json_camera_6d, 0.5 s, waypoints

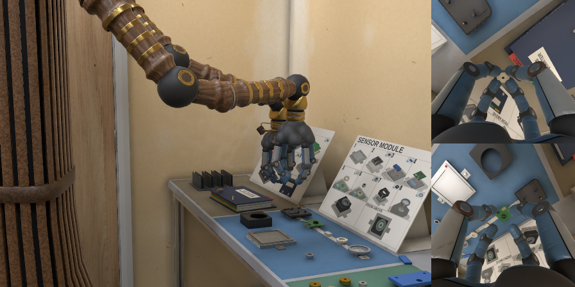R 245 106 1644, -1 99 17, 90 -7 42, 40, tips 0 -30 179, 30 0 179, 0 29 178, -30 0 179. L 227 125 1879, 1 99 16, -86 9 -50, 18, tips 0 19 178, 19 0 177, 0 -19 178, -19 0 178. Base. Camera 525, 0 -99 -16
{"right": {"position": [0.245, 0.106, 1.644], "rotation": [-0.426, -0.158, 0.891, 0.905, -0.066, 0.421], "gripper": 0.040, "thumb": [0.000, -0.030, 0.179], "index": [0.030, 0.000, 0.179], "middle": [0.000, 0.029, 0.178], "ring": [-0.030, 0.000, 0.179]}, "left": {"position": [0.227, 0.125, 1.879], "rotation": [0.504, 0.129, -0.854, -0.863, 0.089, -0.497], "gripper": 0.018, "thumb": [0.000, 0.019, 0.178], "index": [0.019, 0.000, 0.177], "middle": [0.000, -0.019, 0.178], "ring": [-0.019, 0.000, 0.178]}, "base": [0.000, 0.000, 0.000]}

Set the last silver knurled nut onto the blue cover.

{"right": {"position": [0.245, 0.105, 1.644], "rotation": [-0.426, -0.157, 0.891, 0.905, -0.066, 0.421], "gripper": 0.040, "thumb": [0.000, -0.030, 0.179], "index": [0.031, 0.000, 0.179], "middle": [0.000, 0.030, 0.179], "ring": [-0.029, 0.000, 0.179]}, "left": {"position": [0.179, 0.114, 1.877], "rotation": [0.991, 0.020, -0.130, -0.132, 0.159, -0.978], "gripper": 0.004, "thumb": [0.000, 0.011, 0.173], "index": [0.007, 0.001, 0.171], "middle": [0.001, -0.006, 0.171], "ring": [-0.006, -0.001, 0.171]}, "base": [0.000, 0.000, 0.000]}
